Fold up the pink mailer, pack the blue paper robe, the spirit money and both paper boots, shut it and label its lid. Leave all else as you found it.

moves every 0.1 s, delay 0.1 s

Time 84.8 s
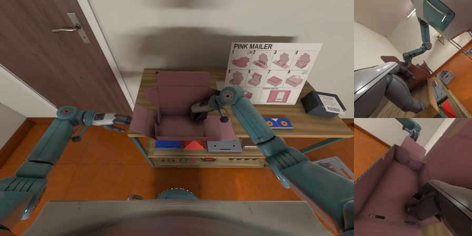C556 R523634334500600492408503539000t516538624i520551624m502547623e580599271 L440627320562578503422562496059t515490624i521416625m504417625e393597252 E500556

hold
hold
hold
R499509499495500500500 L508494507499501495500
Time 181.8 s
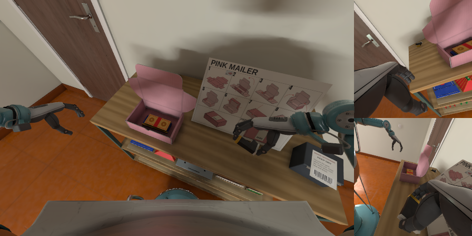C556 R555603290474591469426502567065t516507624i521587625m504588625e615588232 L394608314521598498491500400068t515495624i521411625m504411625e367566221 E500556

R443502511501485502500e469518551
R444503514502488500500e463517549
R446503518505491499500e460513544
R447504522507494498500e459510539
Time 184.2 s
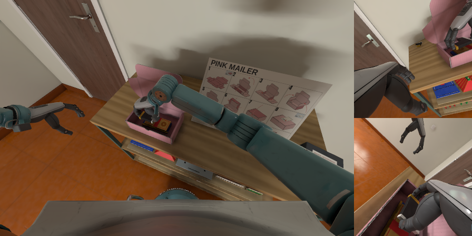C556 R463621330500600500408500539065t516507624i521587625m504588625e549584291 L394608314521598498491500400068t515495624i521411625m504411625e367566221 E500556

R500514500
R500507500
hold
hold
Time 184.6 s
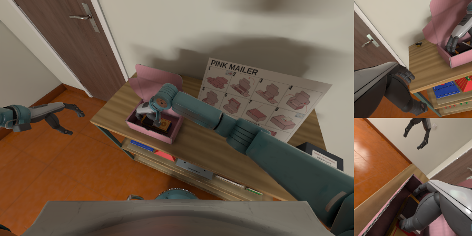C556 R463628330500600500408500539065t516507624i521587625m504587625e549586289 L394608315521598498491500400068t515495624i521411625m504411625e367566221 E500556

Rt501509500i499495500m500497500
Rt499500500i500500501m500500501
Rt500499500i500501500m500501500
Rt500499500i500501500m500501500
Rt500499500i500502500m500502500
Rt500498500i500503500m500503500
Rt500492500i500507500m500507500
Rt500491500i500504500m500505500
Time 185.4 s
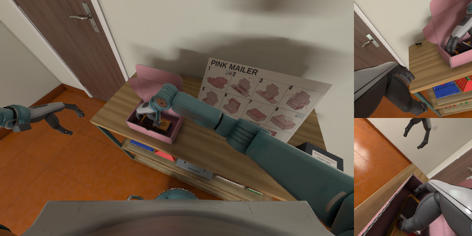C556 R463628330500600500408500539071t516504624i521591626m504591625e549586289 L394608315521598498491500400068t515495624i521411625m504411625e367566221 E500556

Rt499492500
Rt499499500
Rt500502500
hold
R500489500
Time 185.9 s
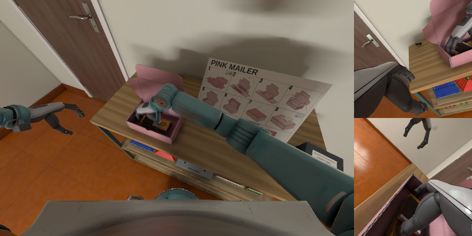C556 R463628330500600500408500539083t515497624i521595626m504595625e549586289 L394608315521598498491500400068t515495624i521411625m504411625e367566221 E500556

R500469500
R506458496500503500500
R517461490500507500500
R529471484500511500500
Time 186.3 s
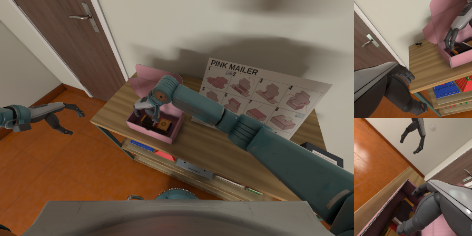C556 R464617329500600500409500541082t515498624i521595626m504596625e551583291 L395608315521598498491500400068t515495624i521411625m504411625e367566221 E500556

R540480479499515500500
R548488480499517500500
R552495485499516500500
R554500491499515500500
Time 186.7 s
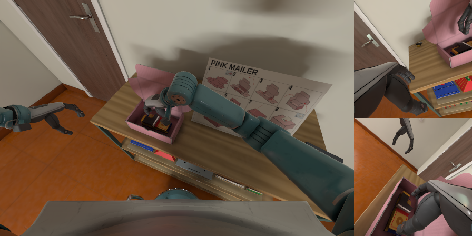C556 R482607321499600500420499560082t515498624i521595626m504596625e569588287 L394608315521598498491500400068t515495624i521411625m504411625e367566221 E500556

R556504496498514501500
R557506499498513501500
R557506499498513501500
R557506499499513501500
